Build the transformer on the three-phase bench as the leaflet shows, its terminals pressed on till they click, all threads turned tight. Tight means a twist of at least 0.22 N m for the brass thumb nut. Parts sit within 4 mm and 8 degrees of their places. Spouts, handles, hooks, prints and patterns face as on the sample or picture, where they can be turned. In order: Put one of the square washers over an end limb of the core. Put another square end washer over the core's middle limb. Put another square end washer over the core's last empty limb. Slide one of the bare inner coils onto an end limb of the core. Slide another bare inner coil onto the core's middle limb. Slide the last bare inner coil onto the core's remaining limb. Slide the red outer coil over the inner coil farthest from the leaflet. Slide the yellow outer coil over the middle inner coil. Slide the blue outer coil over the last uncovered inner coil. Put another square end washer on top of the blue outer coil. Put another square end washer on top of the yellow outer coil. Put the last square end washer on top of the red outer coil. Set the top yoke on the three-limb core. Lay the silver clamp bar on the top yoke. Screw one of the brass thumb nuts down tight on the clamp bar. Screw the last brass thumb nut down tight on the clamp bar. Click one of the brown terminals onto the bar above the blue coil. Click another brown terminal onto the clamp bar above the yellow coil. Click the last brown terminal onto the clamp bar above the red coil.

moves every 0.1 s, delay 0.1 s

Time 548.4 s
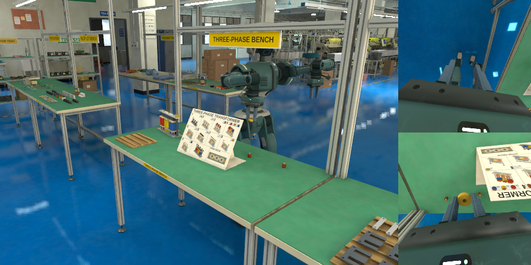C517 R568602642499600501421499561030e543557712 L691593750500600501414500449043e734542811

B500500498
B500500493
B500500486
B500500478
B500500470
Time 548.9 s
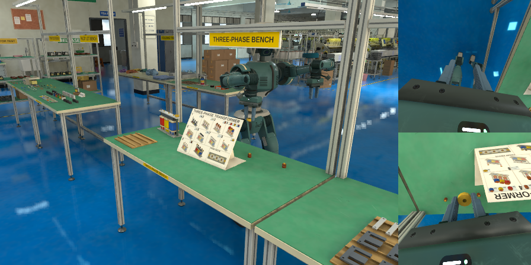C517 R564602643499600501422499562030e540557713 L689593749500600501413500451043e734542808

B500500462
B500500455
B500500449
B500500443
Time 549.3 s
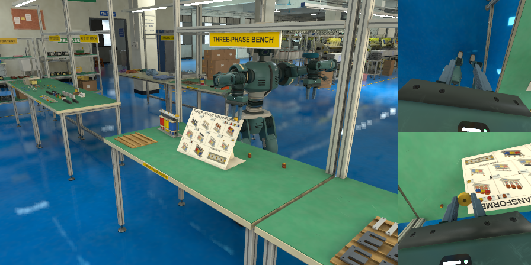C517 R546602649499600501429499570030e529557721 L681593741500600501408500460043e732542795

B500500437
B500500431
B500500427
R500500501 B500500423
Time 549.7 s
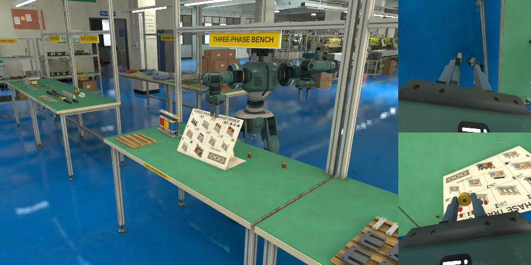C517 R515602664499600501443499582030e512557738 L664593730500600501403500477043e724542774

B500500420
B500500416
B500500415
R500500500 B500500414
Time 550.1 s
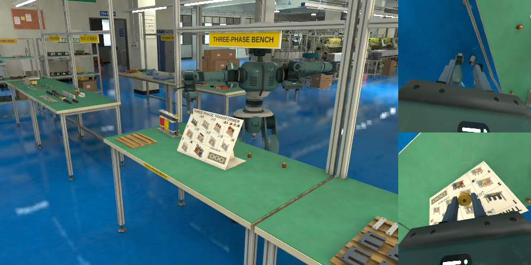C517 R480602690500600501463499593030e494557763 L641593720500600501400500501043e709542749

R500500500 B500500413
B500500413
B501500414
B501501416
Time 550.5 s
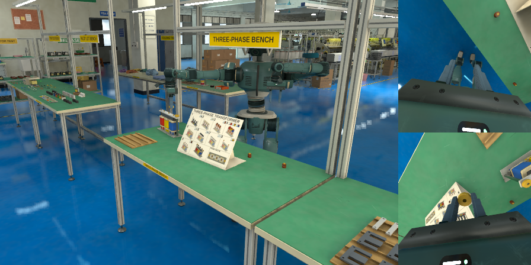C517 R451602728500600501488499599030e482557795 L614593716501600501403500526043e687542727

B500501418
B500500421
B500499425
B500500429
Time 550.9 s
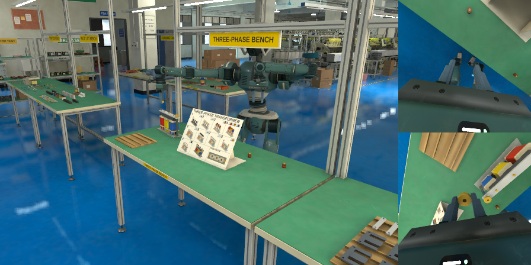C517 R432602768500600501512499599030e479557826 L588593718501600501412500548043e662542711

B500500435
B500500440
B500500446
B500500452
